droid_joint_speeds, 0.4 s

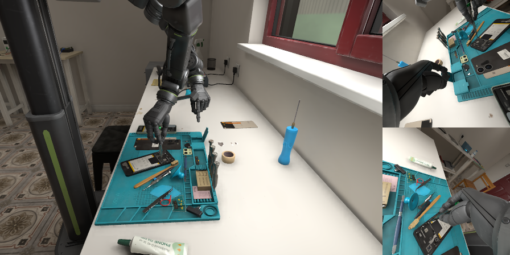R joints 64 40 -133 98 -106 71 33, 255 -296 848, 2 -4 -100, -78 -63 1, 3, tips 12 31 105, 20 45 106, 5 47 105, -8 35 52, -18 34 47. L joints 58 -2 -120 53 113 -18 -44, 421 -119 842, -6 0 -100, -13 99 1, 0, tips 28 -65 79, 24 -89 104, 5 -33 54, -8 -32 49, -18 -31 46. Torso joints 924. Base. Camera 189 -866 1180, 24 86 -45, 96 -26 2

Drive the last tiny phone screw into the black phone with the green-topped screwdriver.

[-0.02, -0.01, 0.00, -0.03, 0.00, -0.01, -0.01, 1.00, 0.000, 0.000, 0.000, 0.000, 0.000, 0.000, 0.000, 0.000, 0.000, 0.000, 0.000, 0.000, 0.000, 0.000, 0.000, 0.00, 0.00, 0.00, 0.00, 0.00, 0.00, 0.00, 1.00, 0.000, 0.000, 0.000, 0.000, 0.000, 0.000, 0.000, 0.000, 0.000, 0.000, 0.000, 0.000, 0.000, 0.000, 0.000, 0.000, 0.000, 0.000, 0.000]
